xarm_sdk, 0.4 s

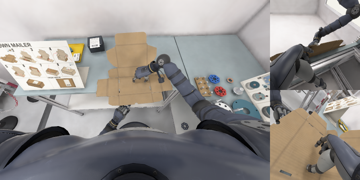R 457 -50 877, 6 7 -100, -2 100 7, 42, tips 15 8 124, 15 86 125, 6 43 75, -10 40 66, -21 39 60. L 298 30 778, 72 -66 -21, -15 15 -98, 73, tips 15 13 123, 15 -106 123, 6 -44 74, -10 -40 66, -22 -39 59. Base. Head -2 64. Camera 112 -2 1448, 44 -2 -90, -4 -100 0
right.set_servo_cartesian([457.4, -50.4, 877.3, 176.0, 3.8, -178.9])
right.set_gripper_position(368)
right.move_thumb(15.1, 8.1, 124.4)
right.move_index(15.3, 86.0, 125.4)
right.move_middle(6.3, 43.3, 74.5)
right.move_ring(-10.2, 39.9, 66.4)
right.move_little(-21.2, 39.1, 59.6)
left.set_servo_cartesian([298.3, 30.0, 777.5, -102.2, 0.2, -132.8])
left.set_gripper_position(642)
left.move_thumb(15.4, 12.6, 122.9)
left.move_index(15.2, -106.2, 123.4)
left.move_middle(6.1, -43.5, 74.5)
left.move_ring(-9.9, -40.0, 66.4)
left.move_little(-21.6, -39.1, 59.5)
base.move(0.0, 0.0, 0.0)
head.move(-2.4, 64.1)

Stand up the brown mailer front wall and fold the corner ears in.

right.set_servo_cartesian([456.9, -49.9, 852.9, 176.0, 3.7, -178.9])
right.move_thumb(15.1, 7.9, 124.4)
right.move_middle(6.3, 43.3, 74.4)
right.move_ring(-10.3, 39.9, 66.4)
right.move_little(-21.6, 39.0, 60.2)
left.set_servo_cartesian([298.0, 29.9, 780.6, -102.2, 0.2, -132.8])
left.set_gripper_position(639)
left.move_thumb(16.1, 12.1, 123.2)
left.move_index(15.1, -106.1, 123.5)
left.move_middle(5.9, -43.8, 74.8)
left.move_ring(-10.3, -40.1, 66.8)
left.move_little(-21.4, -39.1, 59.3)
base.move(0.1, 0.0, 0.0)
